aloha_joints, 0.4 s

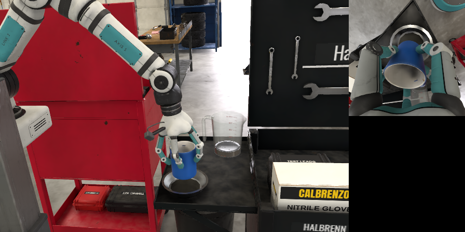R joints 92 34 100 0 36 -88, 40 -593 1092, 0 -16 -99, 100 -6 1, 71, tips 0 -43 146, 42 -13 146, 26 36 146, -25 35 146, -41 -13 146. Torso joints 857. Camera -818 -723 1581, 91 16 -38, 15 -99 -6
[1.604, 0.601, 1.738, 0.000, 0.636, -1.541, 0.45, 0.000, -0.043, 0.146, 0.042, -0.013, 0.146, 0.026, 0.036, 0.146, -0.025, 0.035, 0.146, -0.041, -0.013, 0.146, 0.857]

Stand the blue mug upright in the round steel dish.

[1.609, 0.619, 1.739, 0.009, 0.621, -1.547, 0.35, 0.000, -0.023, 0.139, 0.011, -0.004, 0.133, 0.005, 0.011, 0.132, -0.006, 0.010, 0.133, -0.013, -0.004, 0.134, 0.858]
